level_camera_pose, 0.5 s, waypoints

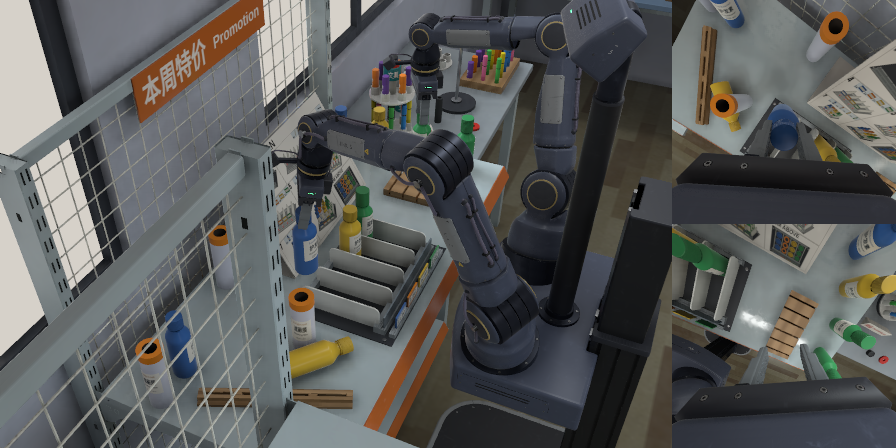R 196 1006 1653, 0 100 0, -9 0 100, 45. L -91 1017 1261, -20 98 -1, -7 0 100, 33. Base. Camera 1278, -1 64 77, 100 2 0
R549751663500600500491500600045 L477754565480598499493500600033 B500500500

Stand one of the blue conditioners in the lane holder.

L488763569480598499494500600000
